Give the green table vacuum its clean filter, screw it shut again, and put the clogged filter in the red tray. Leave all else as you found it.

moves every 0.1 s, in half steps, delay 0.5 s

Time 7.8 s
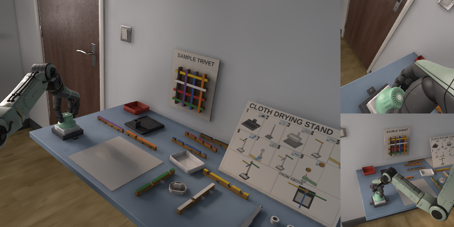C524 R394633522499600500524501597044t519524648i531587650m508588650r486550568e381596408

R501498503502430501500
R499498502501428503500
R499500502499424502500
R499500502500420500500
R499498502500416500500
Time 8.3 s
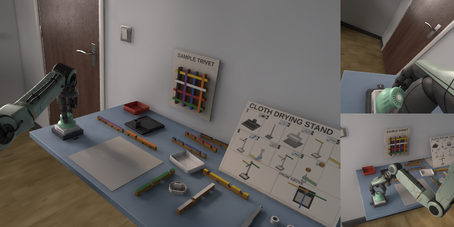C524 R395633521500600500465500594045t519523648i531587650m508588650r486551567e386594414

R499498502499412502500
R499498502499418502500t502524495i499488498m500489497
R498498503499446502500t500507499i500497499m500497499
R497498501497474501500t499500500i499500500m500501500
R497500501498490499500t498500500i499500500
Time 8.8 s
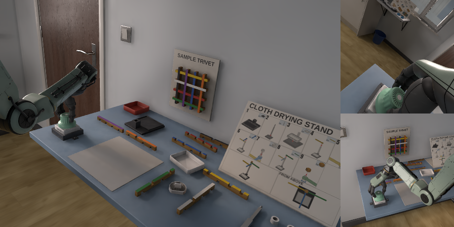C524 R395633521500600501411500545045t519523648i531587650m508588650r486551567e394587432

R497500501t498500500i500501500m500501500
Rt499500500i500501500m500501500
Rt499498499i500503500m500504500
Rt499495499i500506500m500506500r500498504
Ri500505500m500504500r500497507
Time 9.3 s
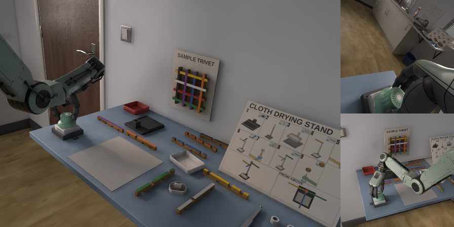C524 R395633522500600501400499503049t520521649i531588650m508589650r486551567e398580445

R499500497500508500500t500499500r500498509
R501500498500542500500r500499507
R501502498500574500500r500500505
R499500497500586500500r500500503
R499500497500586500500
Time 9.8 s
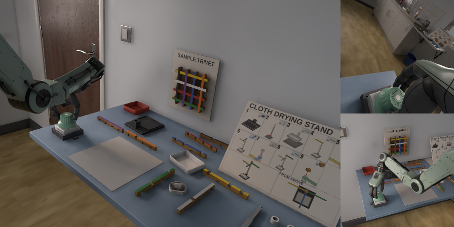C524 R394633522500600500400500503059t519516648i531594650m508594650r487549571e398580445

R500500500500584500500
R500502500502580501500
R500502500502576501500t500501500
R501500498501572498500
R501500498501568498500
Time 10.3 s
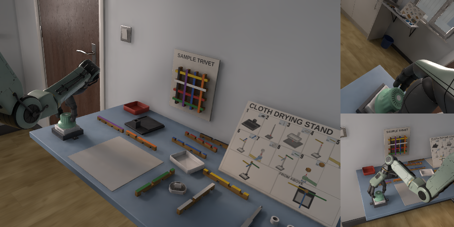C524 R395633522500600500421500561058t519517648i531594650m508594650r487548579e393589428

R500500500501564498500
R500500500501560498500
R500500500500560500500
R498502499500560500500
R500500500499562497500
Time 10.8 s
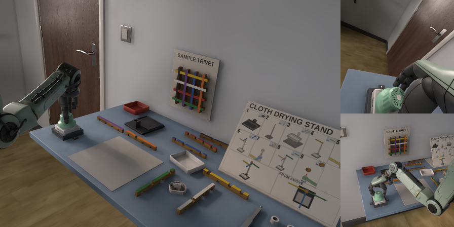C524 R395633522499600500480500598058t520517648i531594650m508594650r487548579e385595412

R500500500499562497500
R499500502498562499500
R500502500498566499500
R500500500498570499500
R500500500498572499500
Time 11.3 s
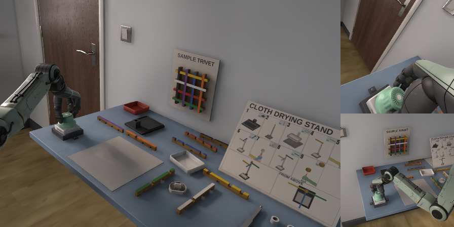C524 R395633522499600500538500593058t520517648i531594650m508594650r487548579e381596408

R500500500498576499500
R499500502498578499500t500501500i500499500m500498500
R499500502498576499500t500505500i500495500m500495500
R500500500497568501500m500495500
R500498500496542500500t500504500i500495500m500495500
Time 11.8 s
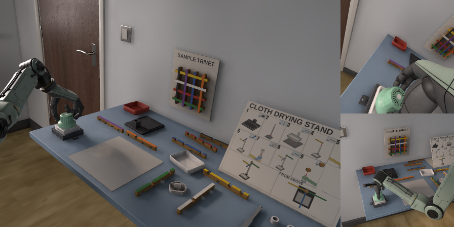C524 R395633522499600501586501551058t520517648i531594650m508594650r487548579e377593418

R500498500496516500500t500504500i500495500m501500500
Rt500499500i499500500m500499499
R501500498500498500500t501510499i499495499m500494498r500500499
R500500500500482500500t502522496i499489498m499487497r500500497
R500500500500462500500t503533492i499484497m499484496r500500496
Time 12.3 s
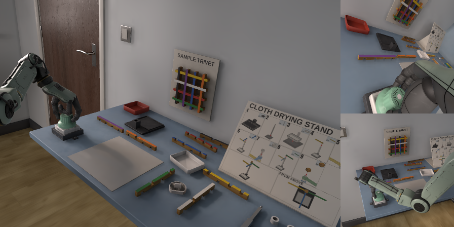C524 R395633522500600501600500491049t519521648i531590650m508590650r487548579e374587435

R500500500500440500500
R500500500502426501500t503533491i498483496m500483495r500500497
R501500498502422501500r500500497
R500500500502424501500t502533491r500500497
R500500500503428499500r500501497
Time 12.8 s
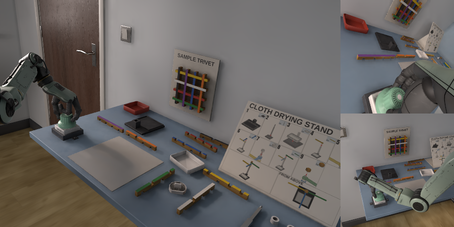C524 R395633522500600500600500504045t520524648i531587650m507588650r487548576e374589432

R500500500503432499500
R500500500502436501500r500501497
R500500500502438501500
R500500500502440501500
R502500501502440501500r500502498
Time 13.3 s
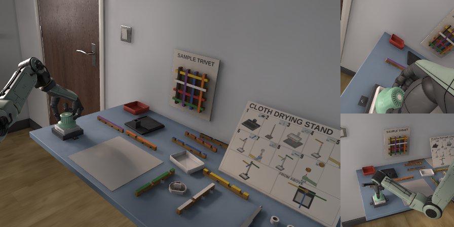C524 R395633522500600500573501568045t520524649i531587650m508588650r487549572e378594414

R502500501502440501500
R502500501502440501500
R502500501500438500500
R501500503500436500500
R499500502502434501500
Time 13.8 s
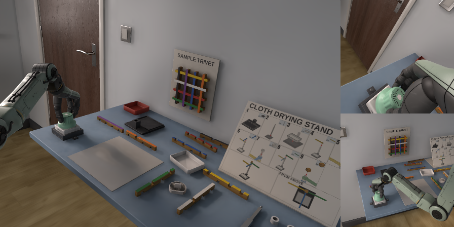C524 R395633521499600500522500598045t520524649i531587650m508588650r486550568e381596408

R500500500502432501500
R502500501500428500500
R501500503499424502500
R501500503499420502500
R499500502500416500500
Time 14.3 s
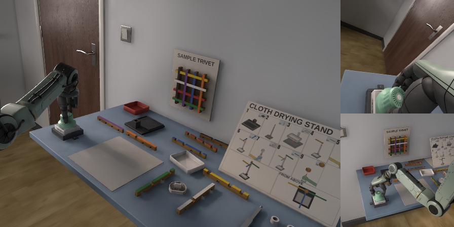C524 R395633521500600500462500593045t520524649i531587650m508588650r486552567e386594415

R499500502500412500500
R499500502499418502500t500522495i499489498m500490497
R499500502497448501500t500505499i500498499m500497499
R499500502497476501500t499500500i500501500m500501500
Rt499500500
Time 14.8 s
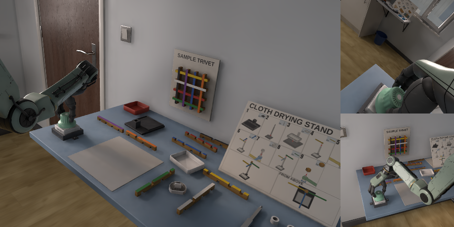C524 R395633521500600501410500543045t520524649i531587650m508587650r486552567e395587433

Rt499500500i500501500m500501500
Rt499500500m500501500
Rt499497500i499503500m500504500
Rt499495500i499506500m500506500r500498504
Rt498496500m500504500r500499506
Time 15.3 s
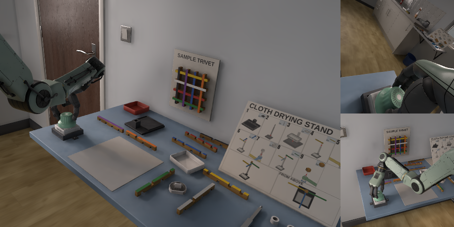C524 R395633522499600501400499502049t521521649i531589650m508589650r486552567e398580445

Rt499499500i500503500r500499507
R500500500500510500500r500499507
R500500500500544500500r500499506
R501500498500576500500r500499504
R500500496500588500500
R499500497500588500500
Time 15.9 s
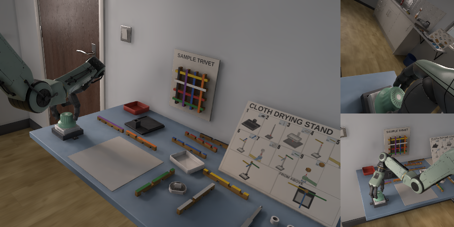C524 R395633522499600500400499502059t520516649i531595650m508595650r486550572e398580445

R498500499500584500500
R500500500500578500500
R500500500501574498500
R500500500501572498500
R498500499503568499500
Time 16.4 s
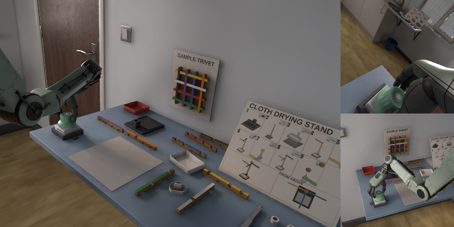C524 R395633522500600500417500555058t520517649i531595650m508595650r487549579e393589428

R498500499503564499500
R500502500500562500500
R500500500498560499500
R500500500499560497500
R500500500501562498500
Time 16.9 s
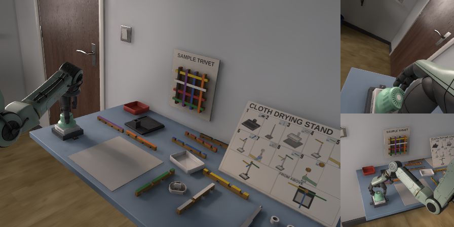C524 R395633522499600499474500597058t520517649i531595650m508595650r487549579e385595412

R498500499501562498500
R500500500498562499500
R499500502498566499500
R499500502498570499500
R500500500498572499500
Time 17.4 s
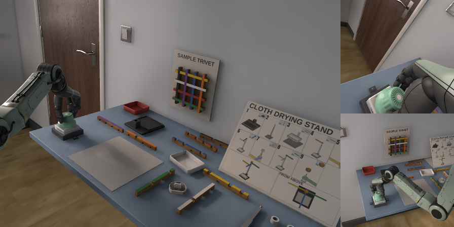C524 R395633522499600500533500594058t520517649i531595650m508595650r487549579e381596408

R500500500498576499500
R500500500498578499500t500502500i500498500m500498500
R500500500497576501500t500505500i500495500m500495500
R500500500496566500500t500505500m500495500
R500500500496540500500t500505500i500495500m500495500
